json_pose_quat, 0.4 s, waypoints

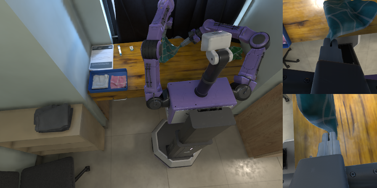R 550 -35 251, -1 72 -69, 100 1 -1, 2. L 527 128 385, 0 -1 -100, -32 -95 1, 2. Base. Camera -342 318 1179, 47 0 -88, -8 -100 -4
{"right": {"position": [0.550, -0.035, 0.251], "rotation": [0.281, -0.649, -0.651, -0.274], "gripper": 0.002}, "left": {"position": [0.527, 0.128, 0.385], "rotation": [0.006, 0.987, -0.161, 0.001], "gripper": 0.002}, "base": [0.000, 0.000, 0.000]}

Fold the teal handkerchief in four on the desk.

{"right": {"position": [0.550, -0.046, 0.261], "rotation": [0.231, -0.669, -0.669, -0.229], "gripper": 0.001}, "left": {"position": [0.532, 0.139, 0.370], "rotation": [0.011, 0.953, -0.301, 0.018], "gripper": 0.000}}
